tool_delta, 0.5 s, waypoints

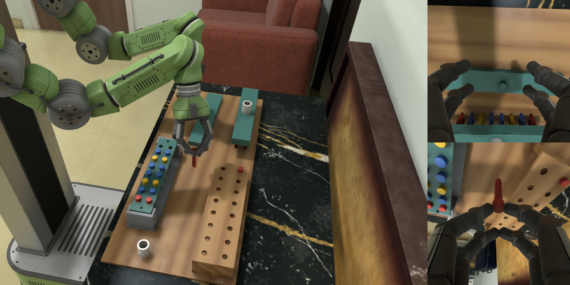R -25 712 724, 11 90 -42, 97 -1 24, 11, tips 18 -13 146, 18 14 146, -18 7 144, -18 -7 144. L -54 774 1043, 0 100 0, 18 0 98, 71, tips 18 43 146, 18 -43 146, -18 -43 146, -18 43 146. Base. Camera 1597, 2 69 73, 100 -4 0

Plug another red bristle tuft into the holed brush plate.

R616423458501501500489t500506498i500490496m500497499r500503499 L500500500500500500501t500501500i500500500m500499500r500500500 B500500500
